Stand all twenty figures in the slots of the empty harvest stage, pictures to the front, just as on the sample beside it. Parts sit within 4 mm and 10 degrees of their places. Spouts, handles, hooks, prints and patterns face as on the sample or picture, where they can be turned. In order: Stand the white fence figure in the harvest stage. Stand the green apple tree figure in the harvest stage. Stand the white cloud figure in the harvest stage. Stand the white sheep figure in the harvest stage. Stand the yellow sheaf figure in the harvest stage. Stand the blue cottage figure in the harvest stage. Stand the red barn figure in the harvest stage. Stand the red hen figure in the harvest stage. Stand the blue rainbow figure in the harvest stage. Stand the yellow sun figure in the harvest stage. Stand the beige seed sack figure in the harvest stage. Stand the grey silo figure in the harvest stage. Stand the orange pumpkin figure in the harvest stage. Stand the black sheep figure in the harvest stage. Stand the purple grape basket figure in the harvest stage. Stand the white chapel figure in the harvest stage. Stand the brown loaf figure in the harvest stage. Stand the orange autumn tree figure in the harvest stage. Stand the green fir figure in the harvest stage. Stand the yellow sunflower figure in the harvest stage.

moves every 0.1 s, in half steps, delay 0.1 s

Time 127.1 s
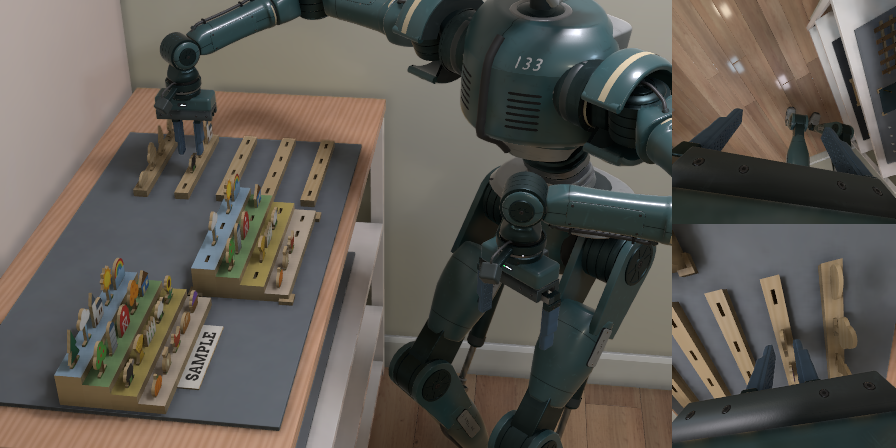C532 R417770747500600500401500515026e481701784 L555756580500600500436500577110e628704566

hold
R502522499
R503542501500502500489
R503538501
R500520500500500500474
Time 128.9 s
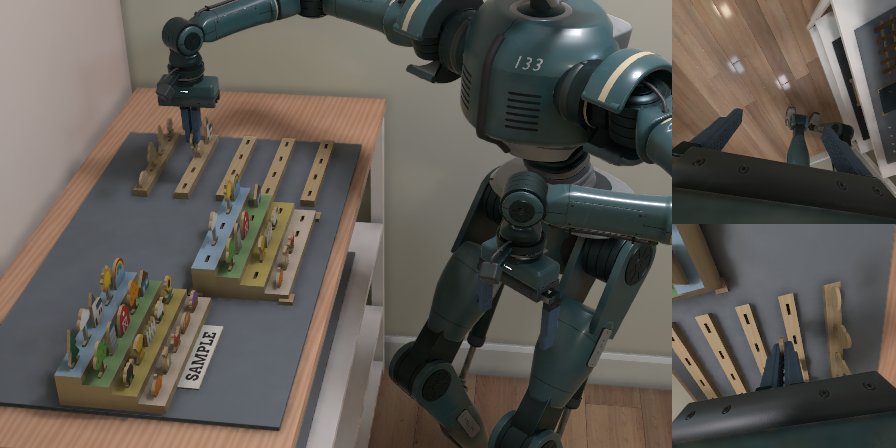C532 R422753734500600500401500515004e478701782 L555756580500600500436500577110e628704566

R547454371e456498445
R547480371e456504439
R547496371e456510430
R547500371e454510418
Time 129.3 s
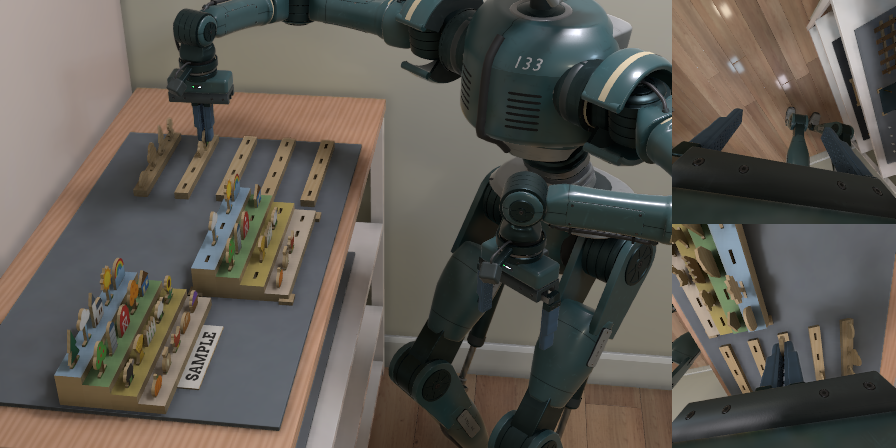C532 R433744704500600500401500515004e469702769 L555756580500600500436500577110e628704566

R547502371e457506410
R548502373e462506401
R548498373e468504396
R548500373e475504392
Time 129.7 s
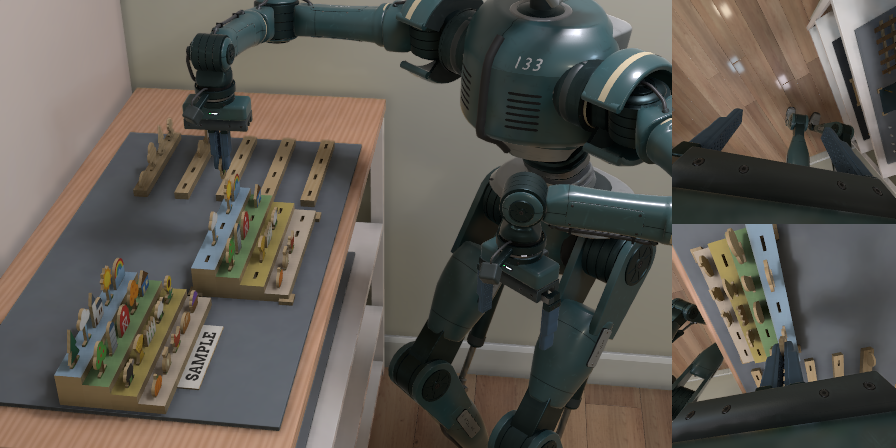C532 R442744680500600501401500515004e460703748 L555756580500600500436500577110e628703566

R546502374e483502391
R542506383e492504395
R537514401e499502405
R525542433
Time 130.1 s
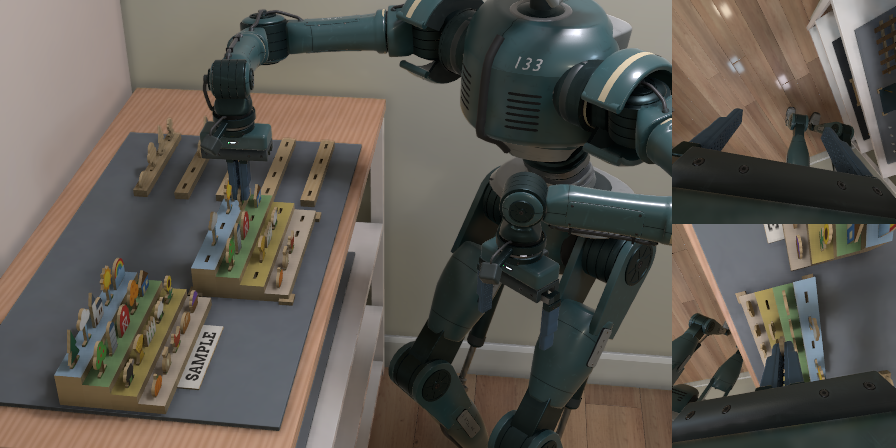C532 R452745654500600500401500515004e458703726 L555756580500600500436500577110e628704566

R515568462
R507590486
R501594497
R498576501
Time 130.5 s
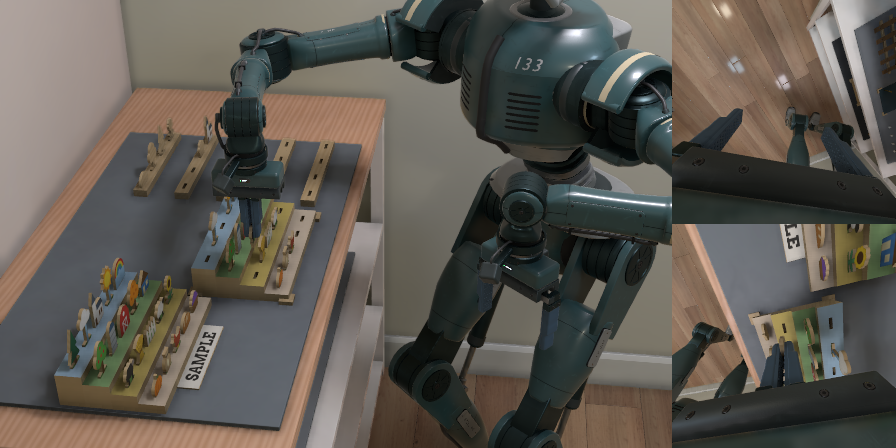C532 R455760647500600500401500516004e459711722 L555756580500600500436500577110e628704566

R498550501
R500522500
hold
R500500500
